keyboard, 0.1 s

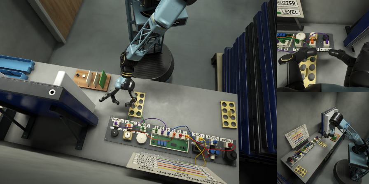R -127 976 299, -19 58 -79, -97 -1 23, 33, tips 0 -30 158, 30 125 156, 0 27 160, -30 125 157. Base. Camera 1140, -3 93 37, 100 3 0

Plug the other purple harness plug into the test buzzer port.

> d9 r10 w10 i2 l1 x1
